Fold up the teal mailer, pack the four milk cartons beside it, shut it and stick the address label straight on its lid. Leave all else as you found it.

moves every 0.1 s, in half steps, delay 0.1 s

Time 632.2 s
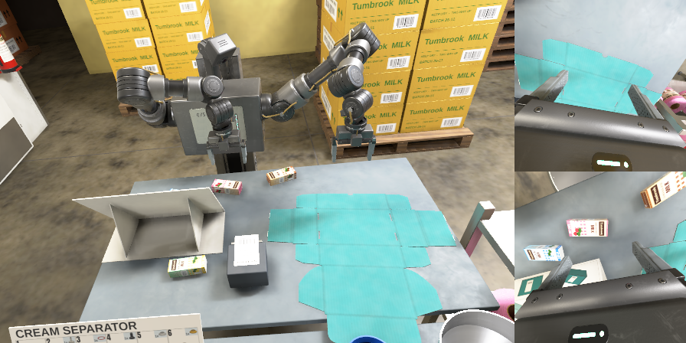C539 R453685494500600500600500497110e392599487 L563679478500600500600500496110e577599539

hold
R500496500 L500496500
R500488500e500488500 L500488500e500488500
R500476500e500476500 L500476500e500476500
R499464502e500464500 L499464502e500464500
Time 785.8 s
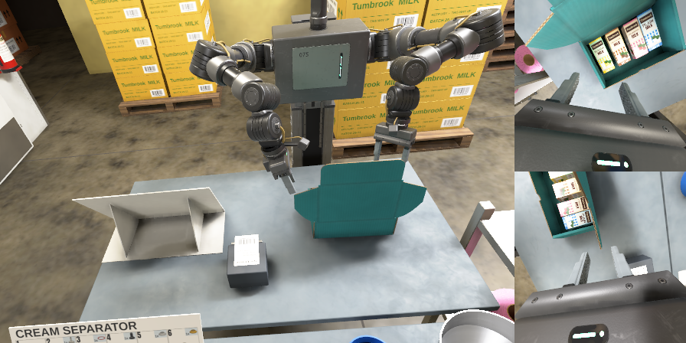C539 R508664431531595494497495400039e453585489 L591668458489597478433509573073e654579496

L556440498505558489500
L541450488504550491500
L522466488503534492500
L510482492500518496503
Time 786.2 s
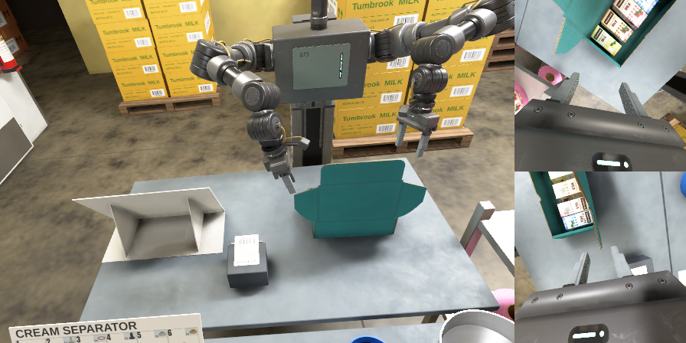C539 R508664431531595494497495400039e453585489 L602656457489598486469510594073e659574502

L504492498501508498500
L503498499
hold
hold
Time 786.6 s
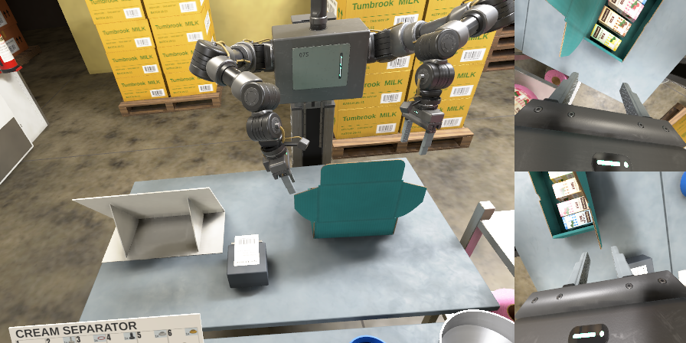C539 R508664431531595494497495400039e453585489 L603655457489598487472510596076e658573503

hold
hold
hold
R507520500500498500490
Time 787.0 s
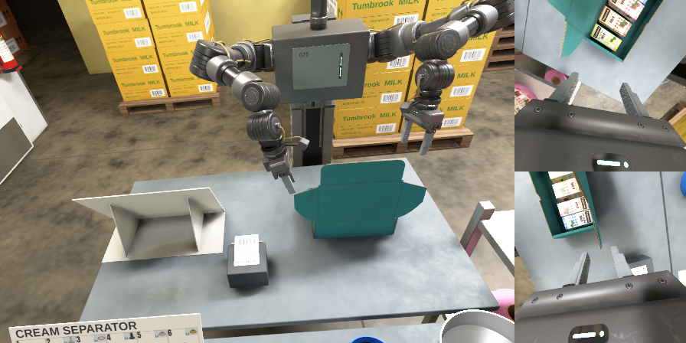C539 R508664431531595494497495400039e453585489 L603655457489598487472510596076e658573503

R513542499500500500480
R516552498
R514546497
R508528498
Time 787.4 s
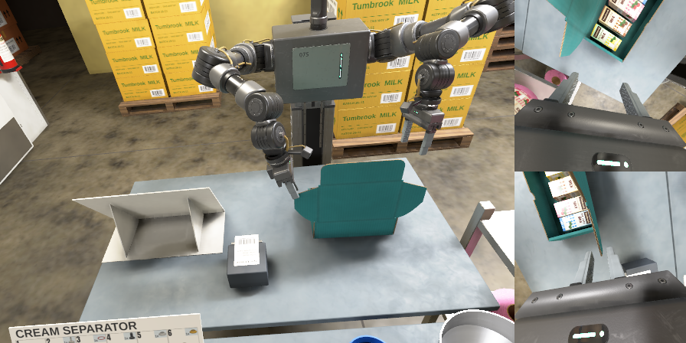C539 R511674431531595494497495400019e455591486 L603655457489598487472510596076e658573503

hold
R502500501
R501500503500500500480
hold
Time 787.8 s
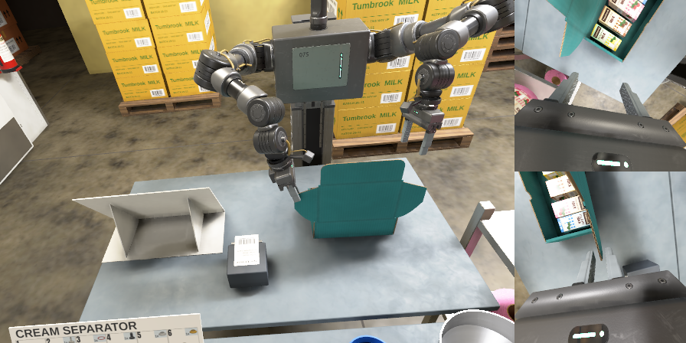C539 R511675431531595494497495400019e455592486 L603655457489598487472510596076e658573503

hold
hold
hold
hold
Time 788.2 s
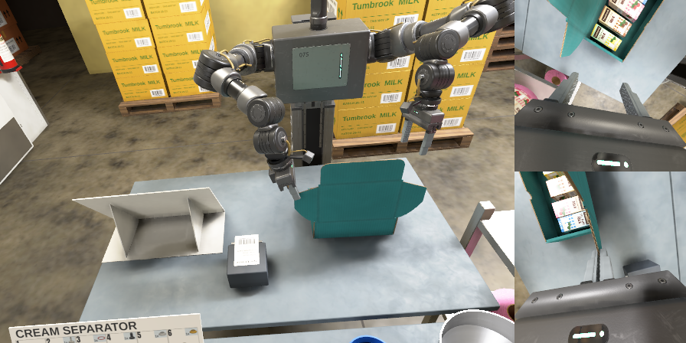C539 R511675431531595495497495400002e455592486 L603655457489598487472510596076e658573503

hold
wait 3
R499504521477500502500
R499508545456500502500 L497500498499502497500
R499514557448500500500 L476494489500512493500
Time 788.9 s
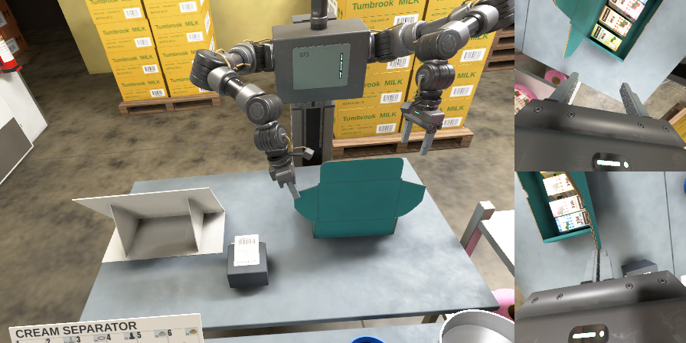C539 R511675435530593480497480402002e446591489 L603655457489599487473510596076e658573502

R500520552448500500500e439512525 L456488476500524488500
R499526545448498500500e457524515 L449486469503528485500
R500528540452498500500e470534506 L447488468503528485500
R500520526469500499500e482528502 L441494474502524489500
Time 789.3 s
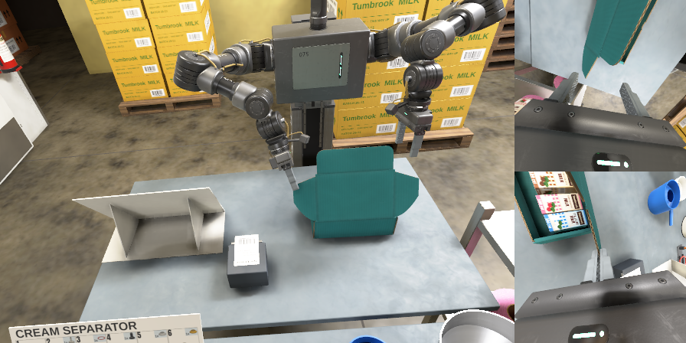C539 R511679446530579447497445416002e436595493 L593652451497599489492511599076e642569497

R501512510488500500500 L432500480501518491500
L428508489499510494500
L432518499
L457534508502500501500
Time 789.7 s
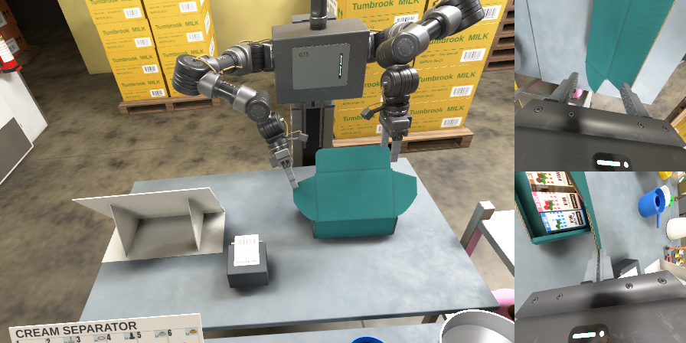C539 R511680447530577443497441419002e436596493 L578654449500599489501511599076e627569492

L485548516504500500500
L499548523504500500500
L501544527504500500500
R499500497 L502544523504500500500
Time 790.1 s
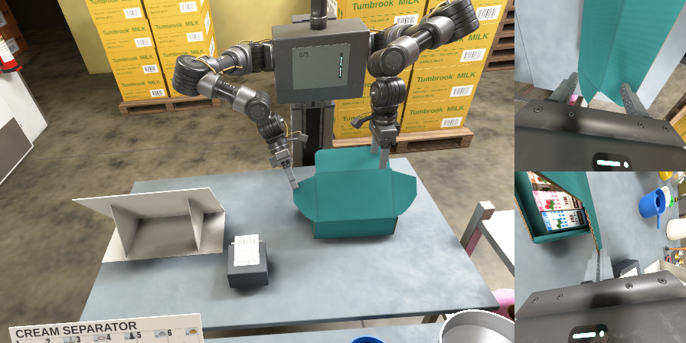C539 R511681447530576443498441419002e435597493 L576662454500600493501507600076e626574489

L502550518507500500500e500524488
L502552508507500500500
L503550499506500499500
L503548492504500500500
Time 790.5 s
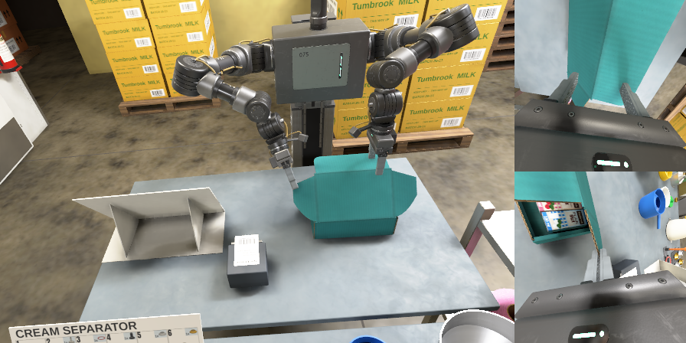C539 R511681447530577443498441419002e435597493 L576673456500600499501501600077e625579486

L503544488503500499491
L503540485
L503536485497500501478
L502528482486500500500
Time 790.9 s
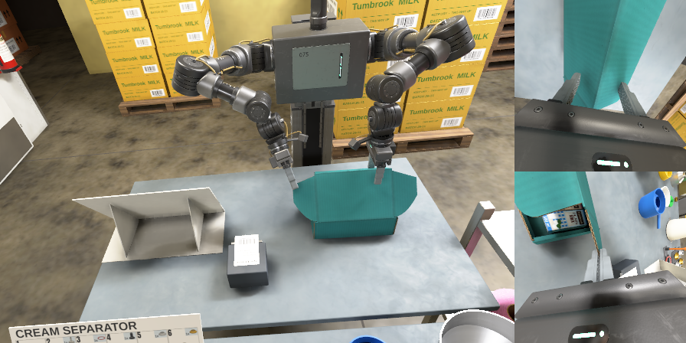C539 R511680447530577443497441419002e435597493 L576680454500600500501500600057e624585484

L502522482474500500490
L503518481467500500490
L503514481461500501490
L502510478457500501478
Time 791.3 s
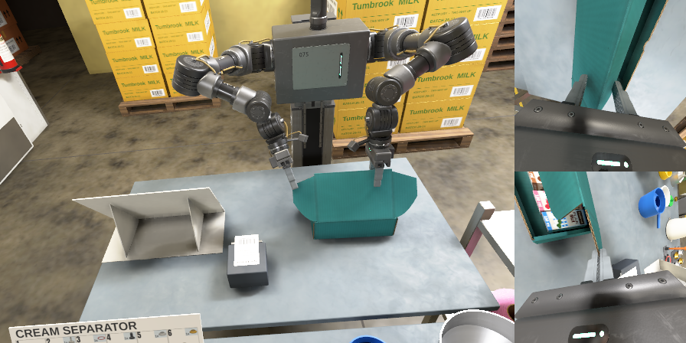C539 R511680447530577443497441419002e435597493 L576682449499597474501526596035e627586484

L501506479457500501490
L502504482460500500490
L502500482464500500475
L503498485474500500500
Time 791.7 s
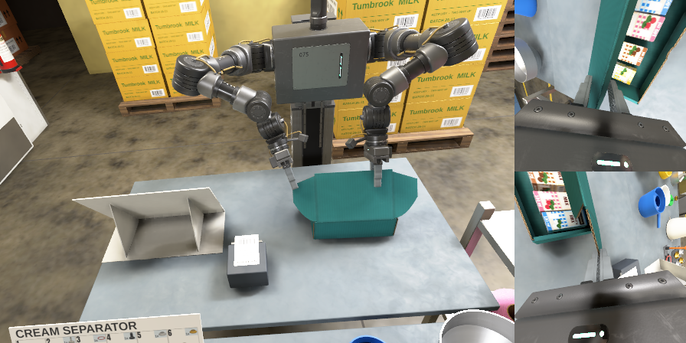C539 R511680447530577443496441419002e436596493 L576683446499587450501550587026e626587484

L501498491486500500500e488496500
L500502500493500500500
L501502503500500500507
L501504506512500500500
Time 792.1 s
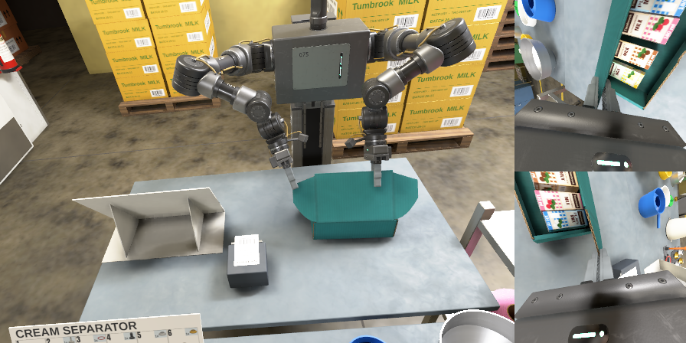C539 R511680447530577443497441419002e435597493 L576682445499583444502556583009e624586484

L501506510523498501519
L500506512529498500500
L501502510529500500510
L501502513531500501500
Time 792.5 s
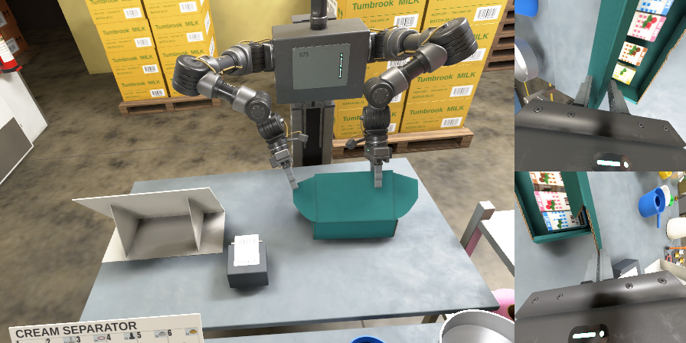C539 R511680447530577443496441419002e435596493 L576683448500592460501540592038e626586484

L501500513531500501513
L501500513532500499500
L501498513533500500513
L501494513536500500500
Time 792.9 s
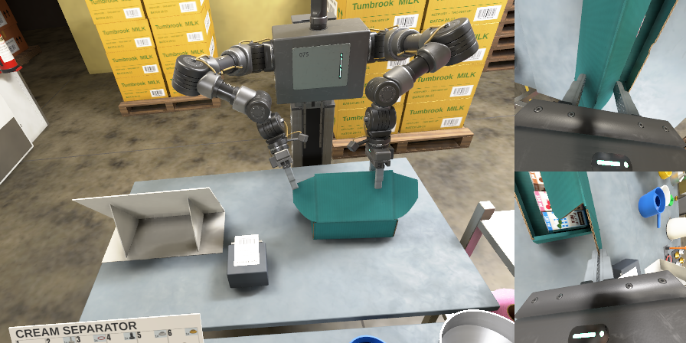C539 R511680447530577443497441419002e435596493 L576683450500598483501517598065e626586484

L500492514533500500504
L500482519522500500500
L500468522510500499500
L515438517
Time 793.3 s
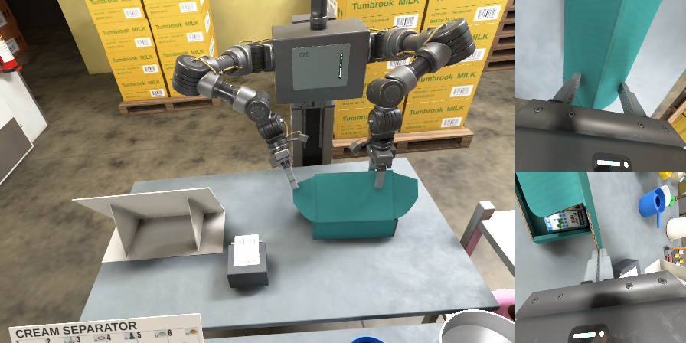C539 R511680447530577443497441419002e435596493 L577677455500600500502500600069e625584484

L531416503501498503496
L553420489498500511500
R500500496503500499500 L570436476497500519488
R500492481521500501500 L583456468495500526500e606490543
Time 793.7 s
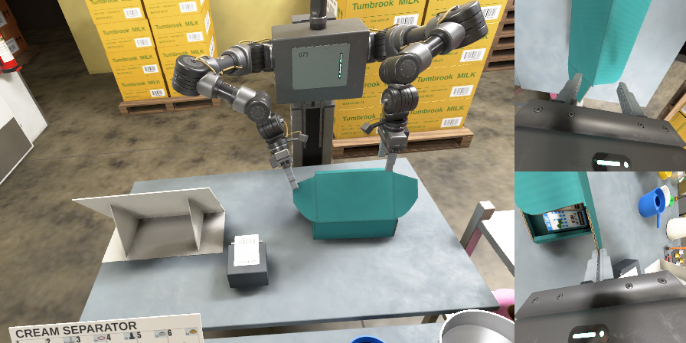C539 R511680447530577444496442419002e435596493 L587663453492600498501502600056e638576491

R500482464539500502500 L587470461493502529492
R500480452549500501500 L586482451493502529500
R498484451549500501500 L579496441495500526491
R499490450548500500500 L556524429498500518500
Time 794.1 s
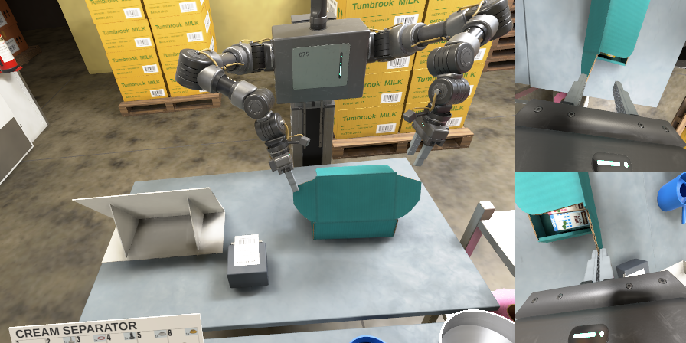C539 R511676437531592476497476403002e442591491 L606659441471595494501507600039e658579499

R500494452545502501500 L531546427499500509493
R501496469529502500500 L507556445499500502500
L492556468498500499493
R502502501502500501500 L485552490
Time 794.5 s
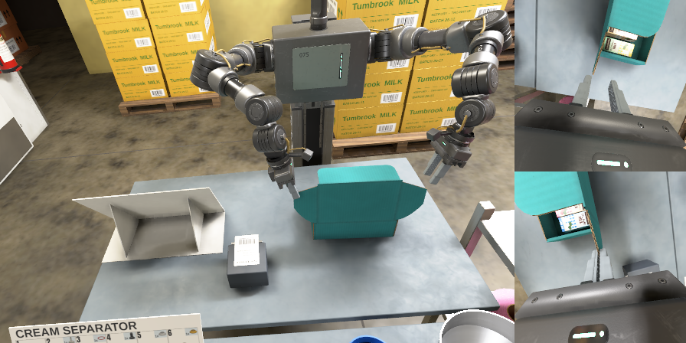C539 R511675432531595492496493400002e453591487 L608669431468595494501506600025e654588493

L484546499498500499489
L489530498
hold
L493524500
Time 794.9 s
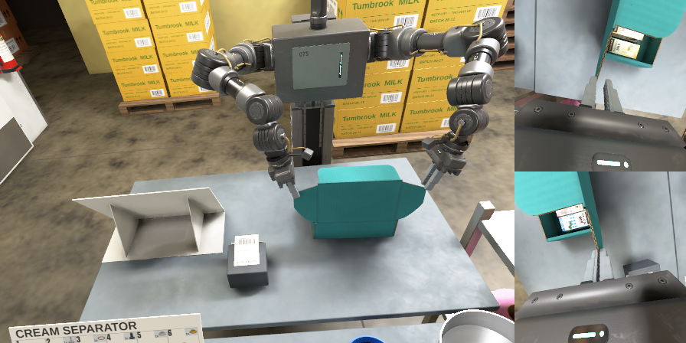C539 R511675433531595492496493400002e453591486 L607672431468595492501509600014e654590492

R503502495 L493524500504500498485
R502502497
hold
L491524499503502499500
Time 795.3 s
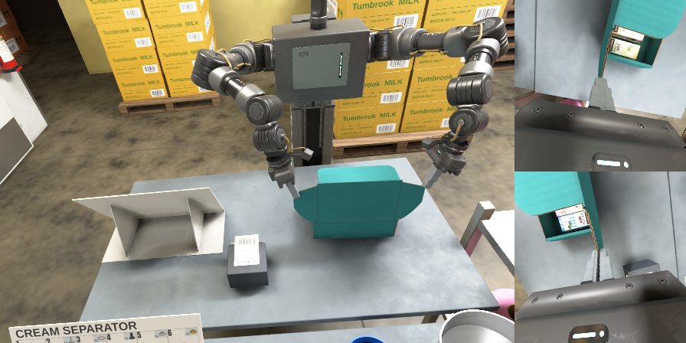C539 R511675433531595492496492400002e453591486 L606672431469595492500508600000e654590492

R502500497 L493524500
L493524500
hold
hold
L499504502
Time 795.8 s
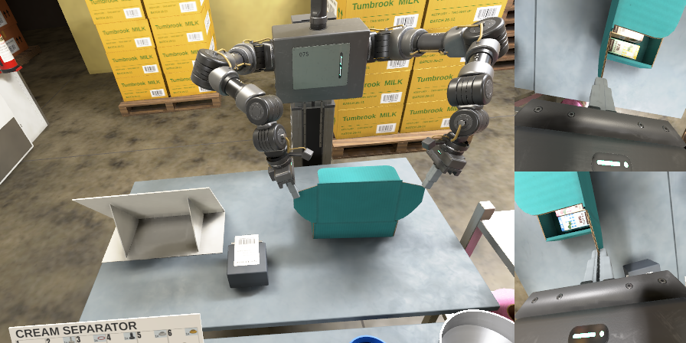C539 R511675433531595492496493400002e453591486 L606672431468595492500508600000e654590492

R502500497 L505486503503500499518
L506478499500498500500
L506478499497496501536
L503484499496494500500
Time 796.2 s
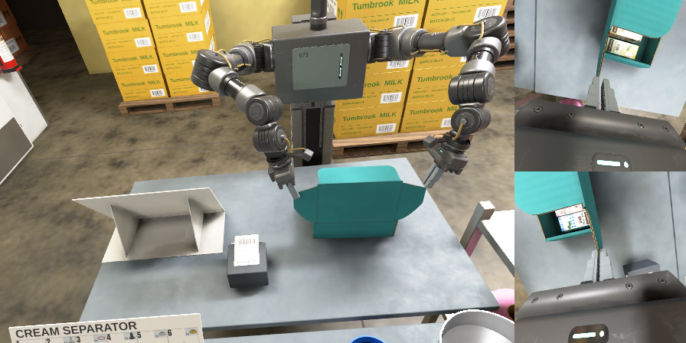C539 R511675432531595492496493400002e453591487 L607669431468594492500508600027e655588493

R503502499 L503486499496494500500
hold
R502502501
hold
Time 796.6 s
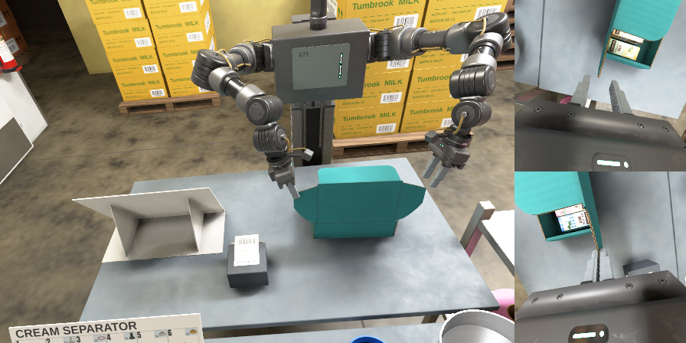C539 R511675432531595492496493400002e453591487 L607667431469594489497510599036e656588494

L498500499
L498502499500500500497
L495516497502502501500
L492530495503504499500
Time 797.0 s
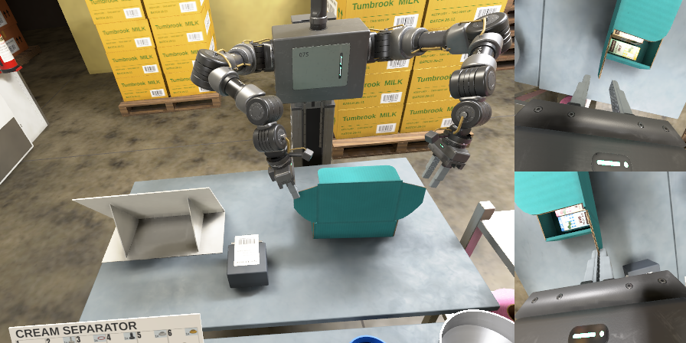C539 R511675432531595492496493400002e453591487 L607668430469594489497510599036e655588493

L488538492503504499495
L488536492503504499500
L494522494
hold
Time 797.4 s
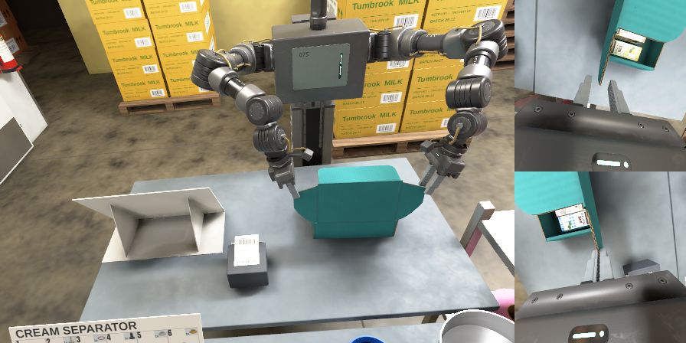C539 R511675432531595492497493400002e453591487 L605675429469595493500508600030e652592490

hold
L502500501500500500483
hold
hold
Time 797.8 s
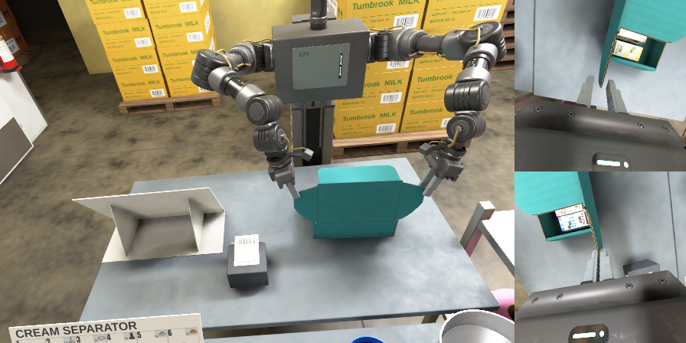C539 R511675432531595492496493400002e453591487 L605675429469595493500508600013e652592490

hold
L500500500499500502486
hold
L500500500500500500500
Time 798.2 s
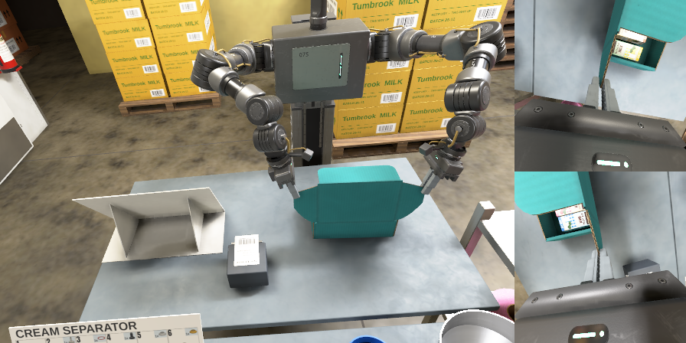C539 R511675432531595492496493400002e453591487 L605675429468595492500508600002e652592490

hold
hold
hold
R499502509498520499500 L498500503500486500500
R497502515497540498500 L495502508499470502500
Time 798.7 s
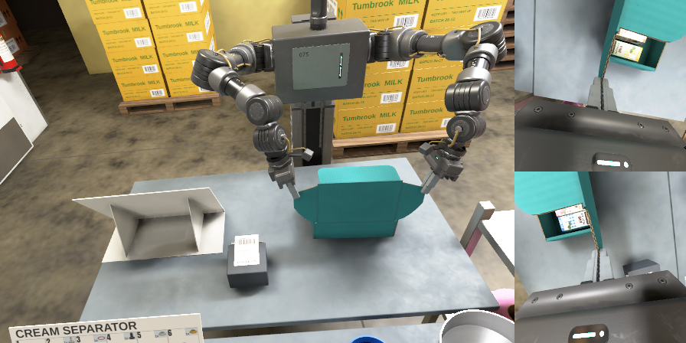C539 R511675433531595490491493401002e451591487 L605675429469595492497508600002e653592491

R493504510498552496500 L485502505500454504500
R489504498499556494500 L476504496500446504500
R490504486499560494500 L467504488500442504500
R491504480499562494500e501504498 L462504485501440506500
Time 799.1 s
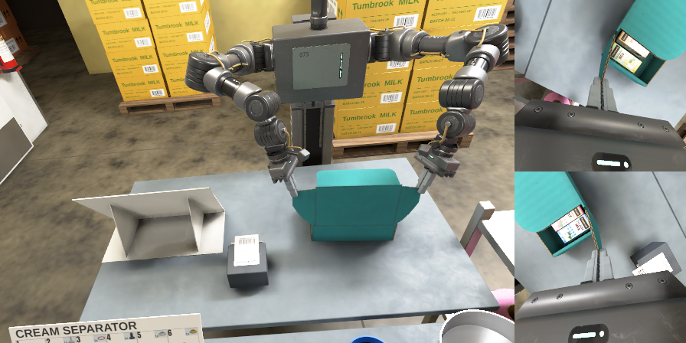C539 R510675433527594477453492412002e446594488 L600676429471594479460508591002e656595492

R498504482502562494500 L459504486501440506500e474502485
R502506482499562494500 L457504486498440506500
R509506487496564495500 L454506489496438507500
R514510493493566493500 L453508496493436507500
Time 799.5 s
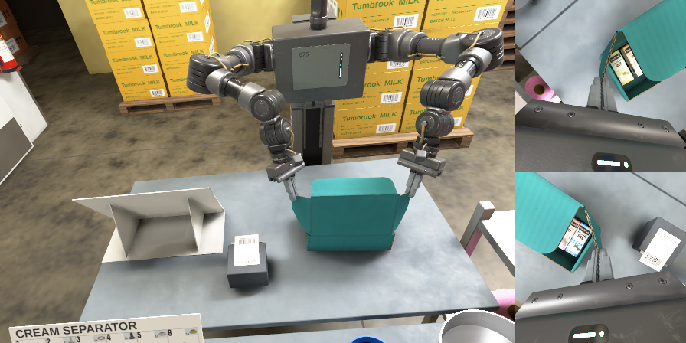C539 R510676430517592465418494443002e449595487 L591677426479592467424506564002e650597488

R522512500491564492500 L454510501490436508500
R526514505487564491500 L455512507488436511500
R530516510485560490500 L460514514485440512500
R532518516483554489500 L466516519484446514500
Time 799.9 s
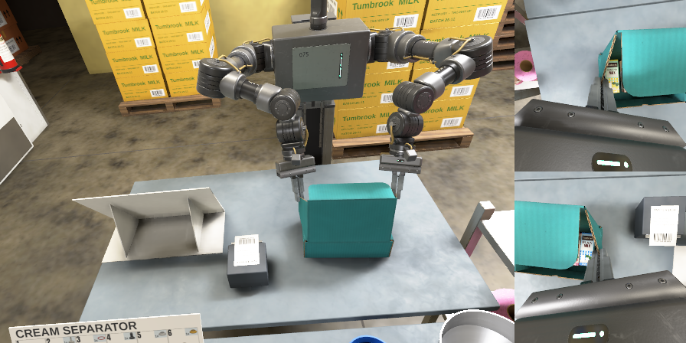C539 R516679431502586449400497491002e458597483 L581679428493586449402503517002e641599484

R529520519482544491500e562508485 L475518520482456512500
R520524520479532491500e559498490 L482520520480468509500
R515528521476518496500e555500493 L489526521475484505500
R512534522474508500500e556514491 L490530522472492503500
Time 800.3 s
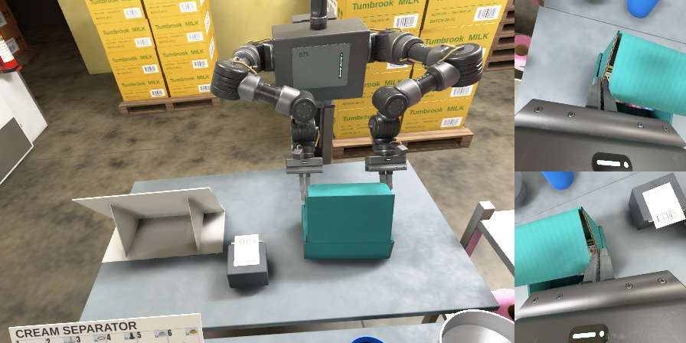C539 R518683435496574433400502509003e469598481 L579683432498574432400497499002e636604482

R509538523473504501500e560530489 L493534522473496501500
R507540519476504501500e570528491 L494538520476498501500
R504542517477502502500e584522495 L496538517478502498500
R501540513482500502500e584520500 L501536513481504497500
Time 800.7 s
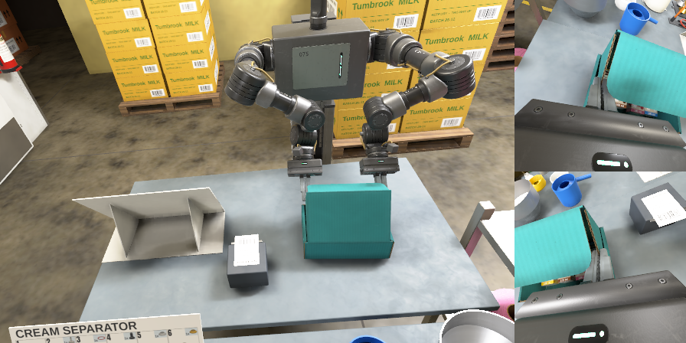C539 R519688439495558419400503508002e483603480 L579689436498558419400496500002e631613480

R500530507489500502500e561518501 L502526508488504497500
R500522504499500502500e532508502 L500518504497502498500
R500516500504500500500e509498501
hold
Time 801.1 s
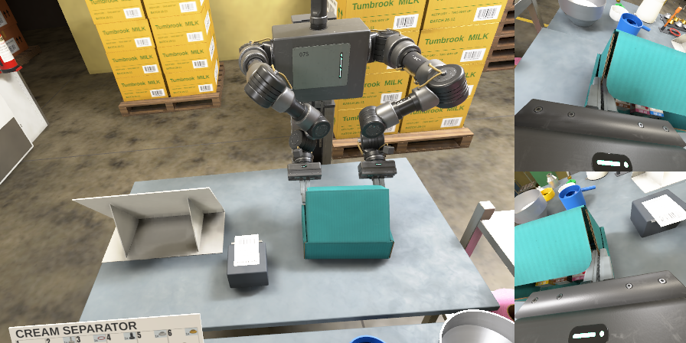C539 R519691440496551414400502506002e493605480 L579692437497551414400497502002e628617479

L500508500
hold
L500506500504500498512
hold
hold
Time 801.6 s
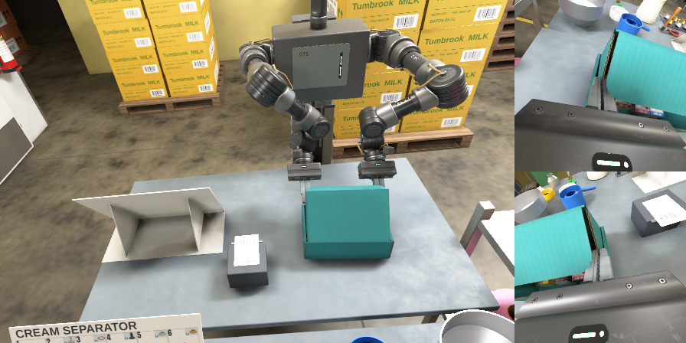C539 R519691440496551414400502506002e494605480 L579692437497551414400497502014e628618479

R498510499506502499500
L502502501503500499500e498490499
L506492516506500499500e486474496
R498508499 L509480534510502499500e476452496
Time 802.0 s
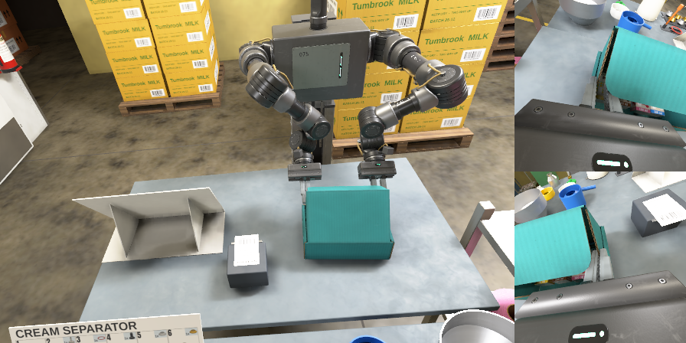C539 R519691440496551414400502506002e494605480 L579692438497553415400498502014e627615479

L506470547522500500500e479420503
L514468548532496499506e491398511
L550474530533478507500e520396520
L583484511531460515515e556422527
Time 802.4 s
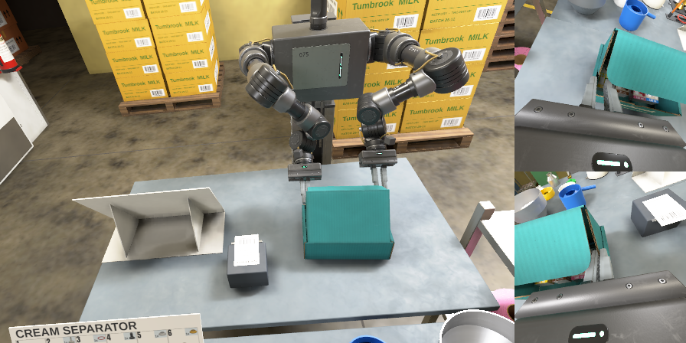C539 R519691440496551414400502506002e494605480 L584685448500568427400496495017e626597481

L574472496530448520500
L545456486531442522510
L513442480531442522500
L495434478531440522510e492446519
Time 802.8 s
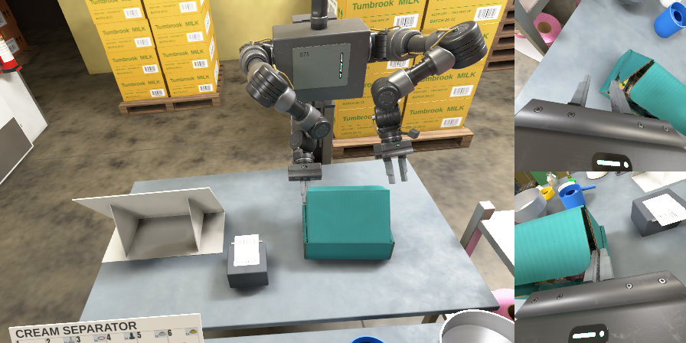C539 R519691440496551414400502506002e494605480 L595679446513581443409486460039e634585486

L488434478531442522500e474440519
L484440477531442522511e468452513
L466454478530442524500e448470502
L443474477529444521509e426490493
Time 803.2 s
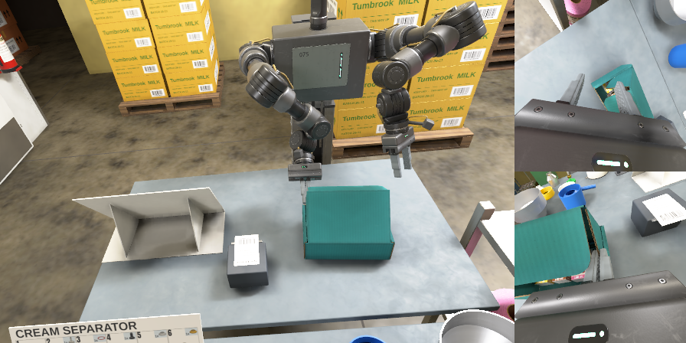C539 R519691440496551414400502506002e494605480 L592665442517594470438486423061e627575489

L417492477527446520500e405516481
L398510477527448520508e391536477
L393524478525450521500e387550479
L397530479521454519500e389556488
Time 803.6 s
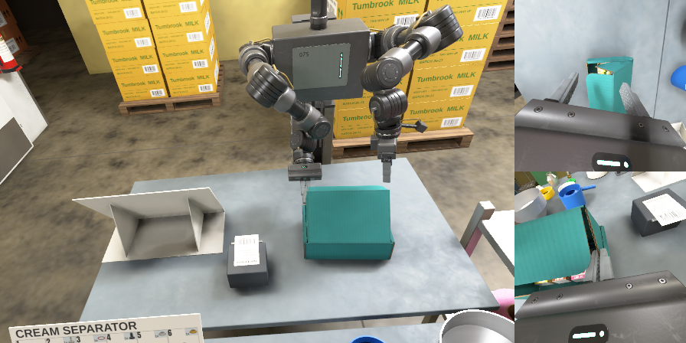C539 R519691440496551414400502506002e494605480 L571665437507600498479500402078e605581485

L426550485514470511500e418560490
L453566491507486507500e457558489
L479554496502494504500
L491532496501498503503
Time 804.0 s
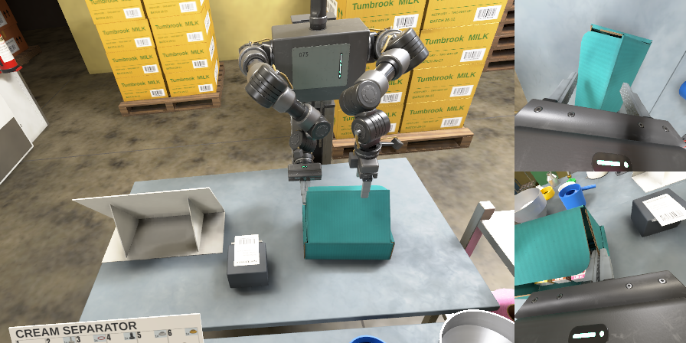C539 R519691440496551414400502506002e494605480 L559676435501600506494506400078e592593483

L495514497500500500500
hold
hold
hold
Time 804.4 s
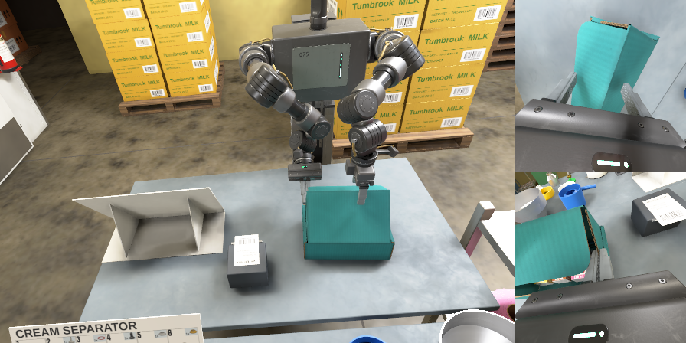C539 R519691440496551414400502506002e494605480 L558678435501600506494506400081e591594482

hold
hold
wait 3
L499502497
hold
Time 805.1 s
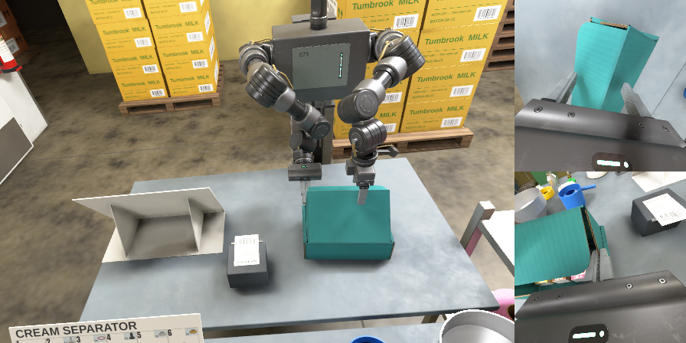C539 R519691440496551414400502506002e494605480 L559677435501600506494506400081e591594482

hold
hold
L502508494504500500493
L504514491506502499487
L502516489498502499500
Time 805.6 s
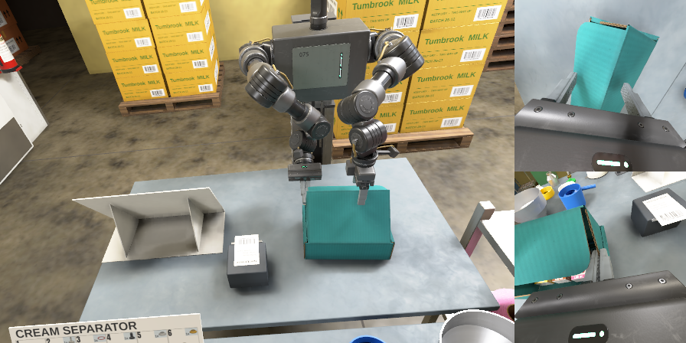C539 R519691440496551414400502506002e494605480 L559679434501600508494508401081e588596483

R498508499506502499512 L499512490490502501500
R498506499 L501508491489502502500
hold
hold
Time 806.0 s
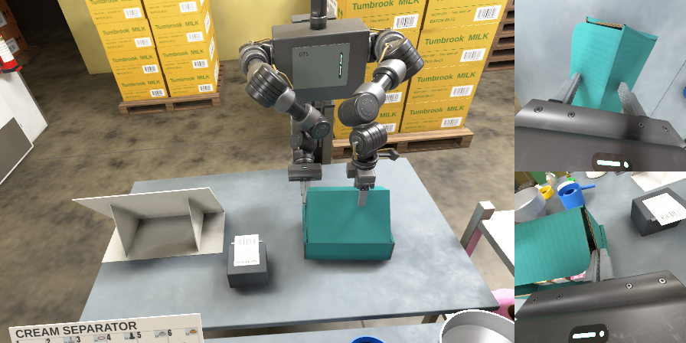C539 R519692440495552415400501506002e494605480 L559680433500600504492504400069e592596482

hold
hold
hold
hold
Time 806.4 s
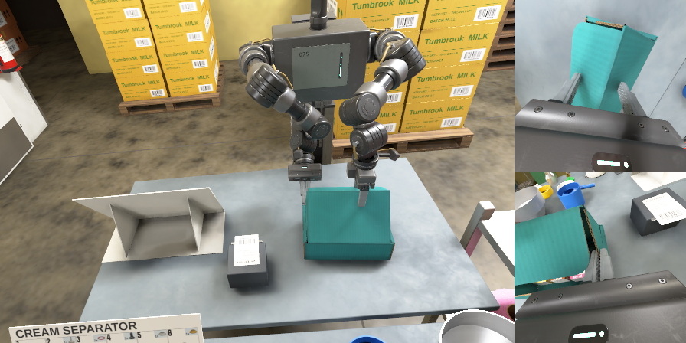C539 R519692440495552415400501507013e493605480 L559680433500600504492504400069e592596482

R501496503
R497486519503500499500e511474505
R493476536508500498500e520452510
R496468547520502499500e497432512
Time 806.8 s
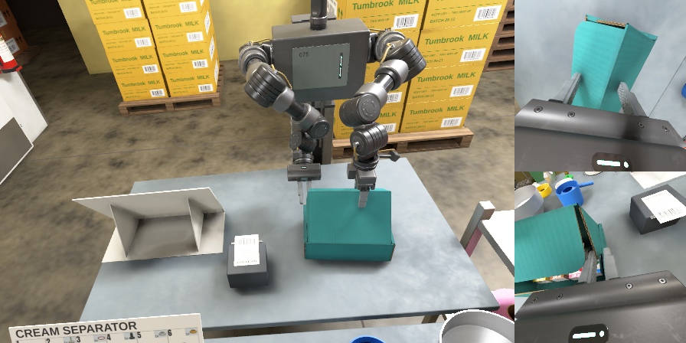C539 R518691442496555416400502507014e495601481 L559680432500600504492504400068e592595482

R492462552532502499505 L501508498496498500492
R465460546531500496500 L502516494486498500500
R432462535528500497507 L501522491474500500490
R420468517527498491500 L499516490468500501493
